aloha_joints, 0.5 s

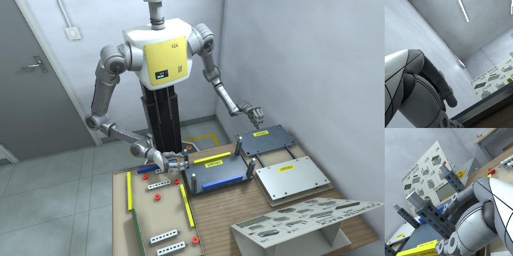R joints -13 31 -33 115 -10 -4 107, 482 -122 85, 32 93 -21, 95 -30 9, 34, tips 14 23 136, 27 74 137, 7 73 140, -11 43 72. L joints -24 26 -6 93 5 47 19, 451 397 46, 93 -24 -26, -25 7 -96, 17, tips 12 -8 134, 22 -42 122, 5 -41 113, -11 -41 115. Torso joints 827. Base. Camera 1001 -354 871, -62 34 -71, 50 87 -2
[-0.421, 0.450, -0.109, 1.630, 0.094, 0.814, 0.324, 0.17, 0.012, -0.008, 0.134, 0.022, -0.042, 0.122, 0.005, -0.041, 0.113, -0.011, -0.041, 0.115, -0.226, 0.539, -0.569, 2.008, -0.166, -0.064, 1.859, 0.33, 0.014, 0.023, 0.136, 0.027, 0.074, 0.137, 0.007, 0.073, 0.140, -0.011, 0.043, 0.072, 0.827, 0.000, 0.000, 0.000]

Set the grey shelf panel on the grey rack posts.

[-0.386, 0.443, -0.114, 1.620, 0.094, 0.788, 0.320, 0.15, 0.012, -0.007, 0.134, 0.021, -0.038, 0.116, 0.006, -0.041, 0.114, -0.011, -0.041, 0.115, -0.240, 0.587, -0.552, 2.035, -0.150, -0.062, 1.870, 0.33, 0.014, 0.023, 0.135, 0.027, 0.074, 0.137, 0.007, 0.074, 0.140, -0.011, 0.043, 0.072, 0.827, 0.000, 0.000, 0.000]
